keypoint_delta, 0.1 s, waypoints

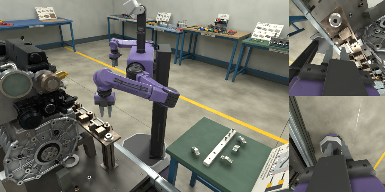R -260 647 1732, 0 100 0, 55 0 84, 30. L -179 568 808, -2 100 5, -100 -2 -2, 27. Base. Camera 823, 2 49 87, 100 -3 0

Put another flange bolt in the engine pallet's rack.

R501500501500500502495500494 L499501501502500497502499498 B498500516
